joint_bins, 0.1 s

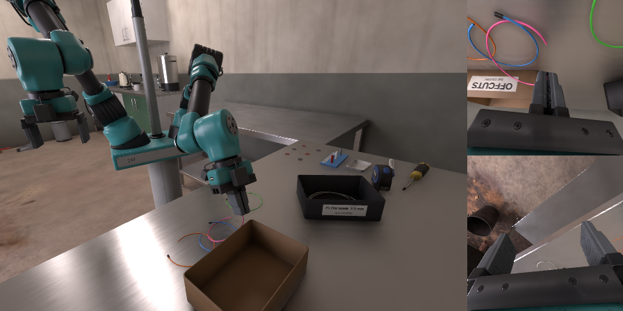R joints -2 21 111 -26 52 31, 551 -328 203, 0 0 -100, 20 98 0, 94. L joints -19 68 64 -48 39 54, 863 10 54, 44 4 -90, -7 100 1, 2. Camera 1243 -209 363, -82 44 -37, 49 87 -4

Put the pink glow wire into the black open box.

128 128 128 128 128 128 255 127 129 115 148 142 116 0
